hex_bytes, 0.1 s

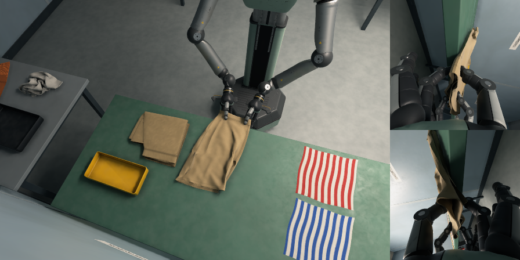R 53 1281 752, -13 26 -96, 3 97 26, 1, tips 0 -13 144, 23 78 145, 0 6 143, -23 86 142. L 163 1279 713, -52 26 -82, -14 -97 -22, 2, tips 0 13 144, 23 -78 145, 0 -7 144, -23 -84 143. Base. Camera 1280, -9 88 47, 100 10 0

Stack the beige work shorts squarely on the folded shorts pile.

80B7917FC7DD805821FFF8008008008008008008008008008008008008058727FD81D8067DFFFF800800800800800800800800800800800800800800800
